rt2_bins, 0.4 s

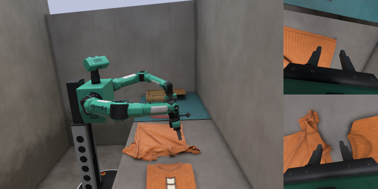R 690 -314 172, 22 0 -98, -2 -100 0, 47. L 673 242 174, 21 0 -98, 98 -1 21, 51. Base. Camera 615 -1558 840, -12 95 -28, 99 10 -8

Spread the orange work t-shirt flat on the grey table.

0 129 131 123 128 130 131 147 131 127 123 128 131 128 138 128 128 128
